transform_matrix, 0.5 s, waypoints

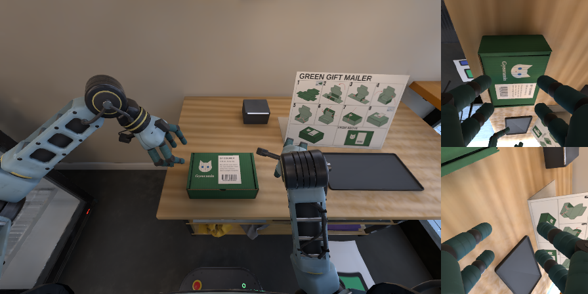R 432 -207 961, 63 -28 -73, 66 -30 69, 49, tips 18 -33 131, 19 33 131, -19 33 131, -19 -33 131. L 434 128 993, 9 -42 -90, 100 1 9, 50, tips 19 33 131, 19 -33 131, -19 -33 131, -19 33 131. Base. Head 0 50. Camera 130 1 1380, 64 0 -77, 0 -100 0
right matrix: 0.410 0.660 0.629 0.432 0.912 -0.303 -0.277 -0.207 0.008 0.687 -0.727 0.961; gripper: 0.049; thumb: 0.018 -0.033 0.131; index: 0.019 0.033 0.131; middle: -0.019 0.033 0.131; ring: -0.019 -0.033 0.131
left matrix: 0.025 0.996 0.088 0.434 0.906 0.014 -0.424 0.128 -0.423 0.090 -0.901 0.993; gripper: 0.050; thumb: 0.019 0.033 0.131; index: 0.019 -0.033 0.131; middle: -0.019 -0.033 0.131; ring: -0.019 0.033 0.131
base: 0.000 0.000 0.000
head: -0.001 0.873

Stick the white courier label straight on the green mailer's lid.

right matrix: 0.458 0.641 0.616 0.459 0.889 -0.334 -0.313 -0.244 0.005 0.691 -0.723 0.983; gripper: 0.050
left matrix: 0.025 0.996 0.087 0.434 0.905 0.014 -0.424 0.128 -0.424 0.090 -0.901 0.993
head: 0.000 0.871
